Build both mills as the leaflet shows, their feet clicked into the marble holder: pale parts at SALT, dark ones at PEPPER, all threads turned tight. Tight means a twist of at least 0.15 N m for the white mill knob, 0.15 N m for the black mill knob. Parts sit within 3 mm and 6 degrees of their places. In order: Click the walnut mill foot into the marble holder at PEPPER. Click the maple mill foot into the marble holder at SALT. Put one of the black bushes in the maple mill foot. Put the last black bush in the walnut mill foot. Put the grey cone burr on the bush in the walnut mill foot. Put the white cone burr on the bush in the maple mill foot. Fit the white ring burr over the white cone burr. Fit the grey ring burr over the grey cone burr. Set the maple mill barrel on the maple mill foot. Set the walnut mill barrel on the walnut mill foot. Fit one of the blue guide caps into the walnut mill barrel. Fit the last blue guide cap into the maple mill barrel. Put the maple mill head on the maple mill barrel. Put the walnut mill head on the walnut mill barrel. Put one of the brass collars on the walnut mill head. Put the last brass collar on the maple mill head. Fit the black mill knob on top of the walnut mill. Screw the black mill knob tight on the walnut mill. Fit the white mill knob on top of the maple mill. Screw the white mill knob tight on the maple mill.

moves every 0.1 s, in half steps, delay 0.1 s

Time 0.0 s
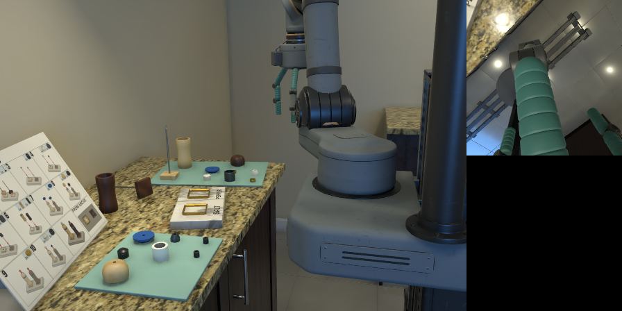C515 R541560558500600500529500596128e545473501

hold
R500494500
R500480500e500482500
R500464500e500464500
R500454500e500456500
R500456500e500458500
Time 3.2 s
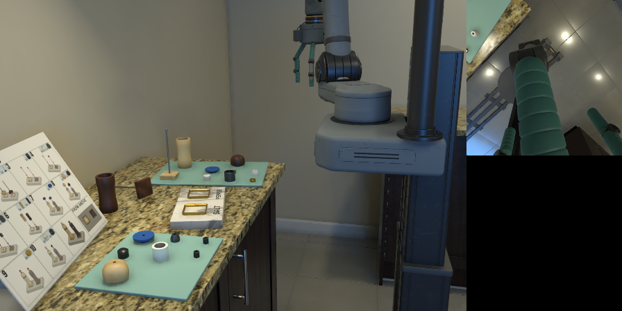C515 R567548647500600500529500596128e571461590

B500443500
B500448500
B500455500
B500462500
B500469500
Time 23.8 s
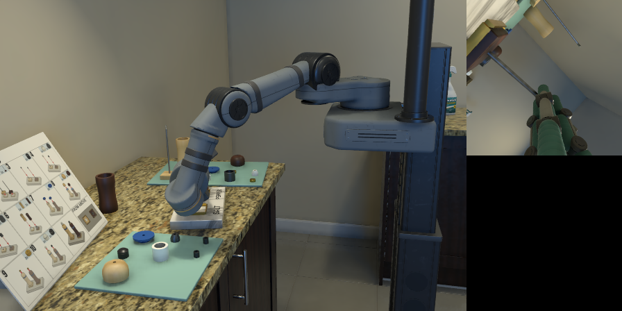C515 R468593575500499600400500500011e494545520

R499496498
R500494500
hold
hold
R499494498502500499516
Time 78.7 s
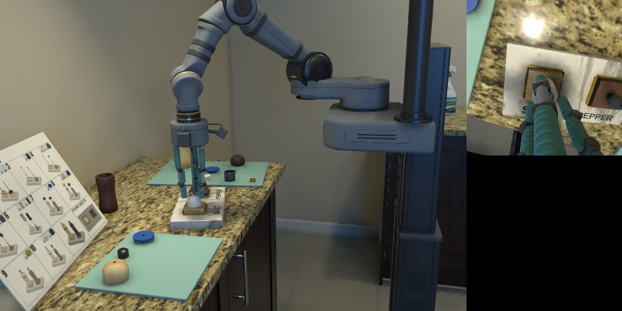C515 R469607545501600500421500562043e502487561

R500494500500500500508
R500468500
R502436499
R503410501
R503398501
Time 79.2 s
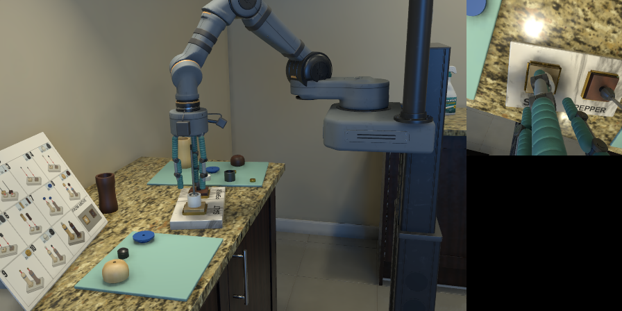C515 R469597545500600500421500562055e505482562

R500394500
R498396501502500499504
R504398507
R513410517
R533456545
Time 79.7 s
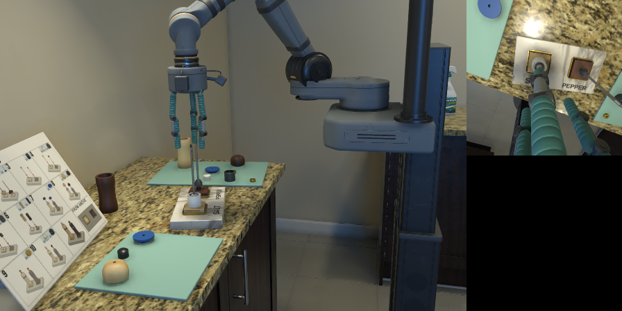C515 R470569546500600500421500561059e517470567

R550506570
R557534582
R555542583
R551544584
R542546585
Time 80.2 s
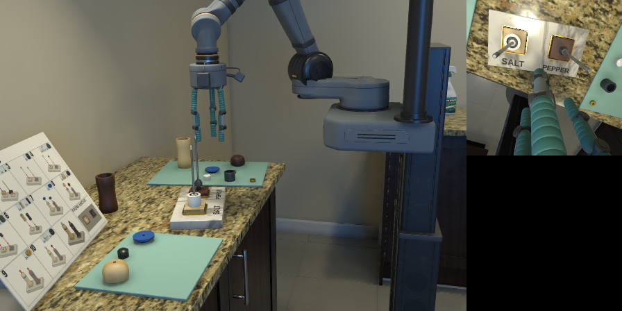C515 R483573565500600500421500561059e528465579

R532548588
R525552591
R516554592
R509556589
R505556589
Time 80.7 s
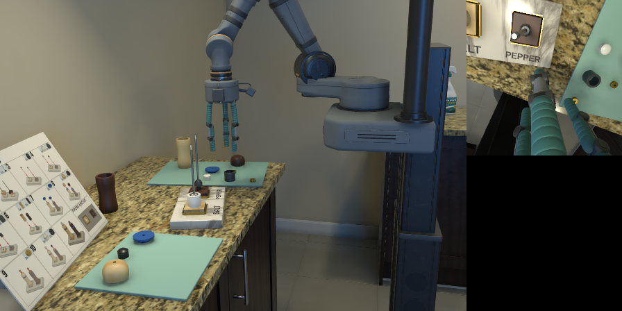C515 R490587589500600500421500562059e527466592

R505554589
R506554591
R505554589
R503552583
R503550569
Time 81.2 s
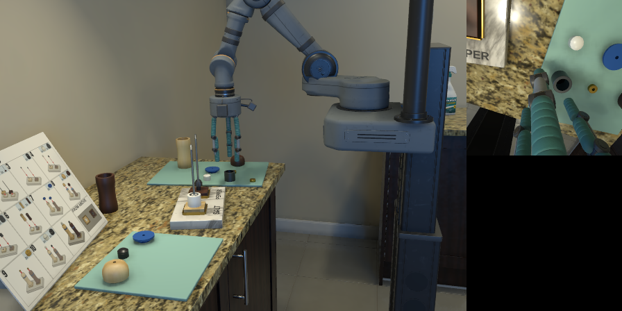C515 R491602613501600500421501561059e518475608

R501540542
R499528517
R499514503
hold
hold
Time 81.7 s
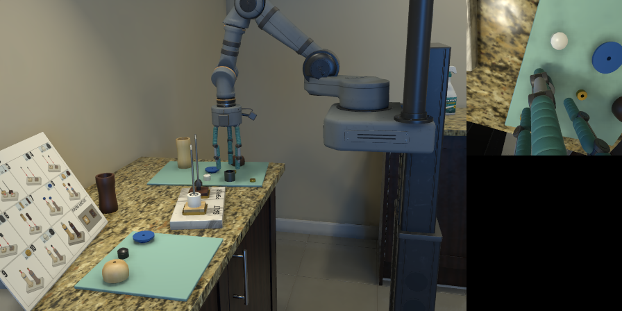C515 R491610621500600500421500562059e514482616

R500500500
R500504500
R500518500
R500530500
R500528500
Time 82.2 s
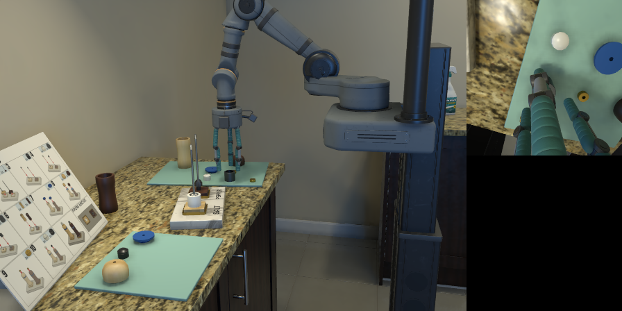C515 R492613621500600500421500562059e513483616

R500520500500500500467
R500510500
R500504500
hold
hold
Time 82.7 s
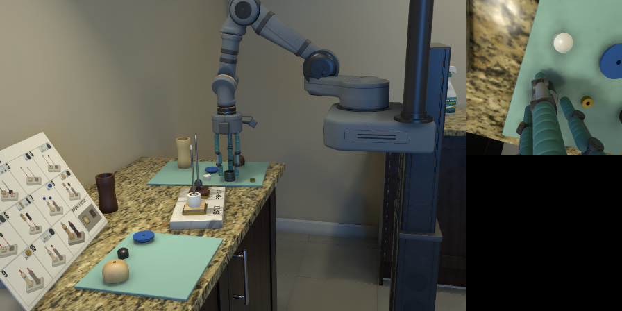C515 R492617621500600500421500562042e510487617

hold
hold
hold
hold
R497466495
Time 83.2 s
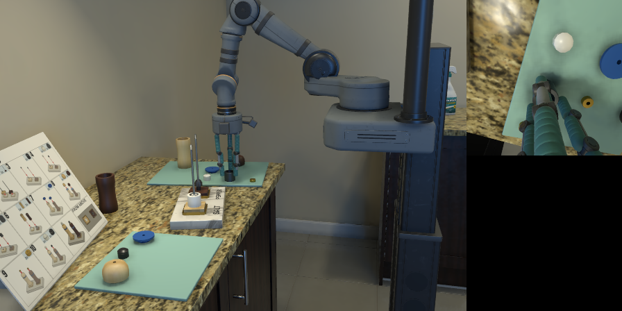C515 R492617621500600500421500562037e510487617

R491432486
R484414467
R477412448
R468412438
R464414435
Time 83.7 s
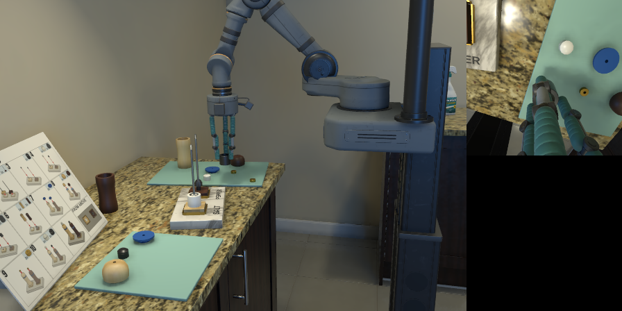C515 R488598613500600500421500562037e518476609

R466414436
R468414435
R468414435
R465416434
R464418433
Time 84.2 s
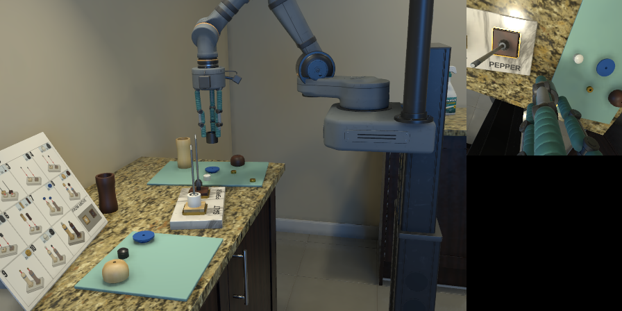C515 R479575596500600500421500562037e526467597

R464422428
R464434425
R468450430
R477480453
R487506475
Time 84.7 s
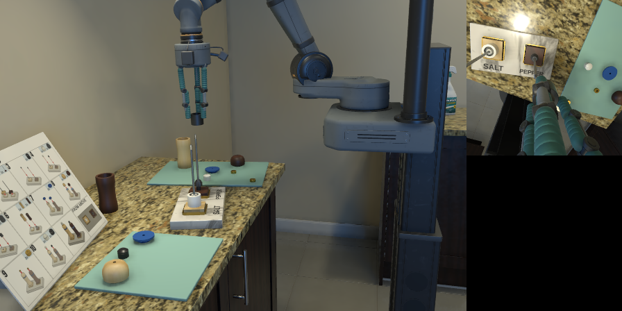C515 R470558578501600500421500561037e525465586

R496512493
R501504497498500501500
hold
hold
R500518500
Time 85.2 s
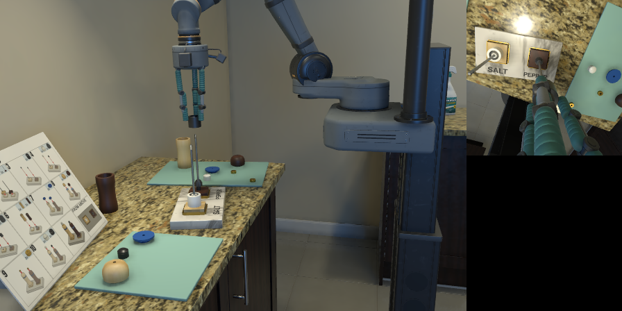C515 R469559576500600500421500562037e524466585

R500536500
R499540498
R499540498
R500556500
R501578502
